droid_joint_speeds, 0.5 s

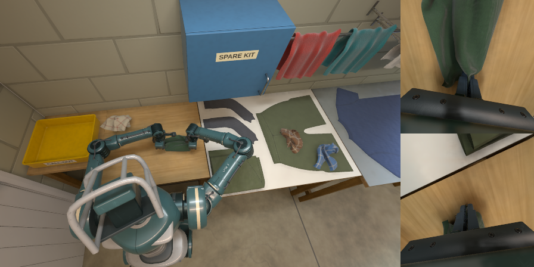R joints 107 47 -121 107 -84 69 -28, 440 -221 22, 0 0 -100, -99 11 0, 5. L joints 83 8 -90 83 83 -89 -22, 455 -27 22, 0 1 -100, -99 11 0, 4. Torso joints 322. Base. Camera -56 -201 1080, 49 -6 -87, -9 -100 2

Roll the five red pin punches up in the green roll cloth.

[0.05, 0.01, 0.04, 0.00, 0.05, 0.06, -0.02, 0.97, 0.05, 0.00, 0.04, 0.00, 0.04, -0.05, 0.00, 0.98, 0.000, 0.000, 0.000, 0.000]
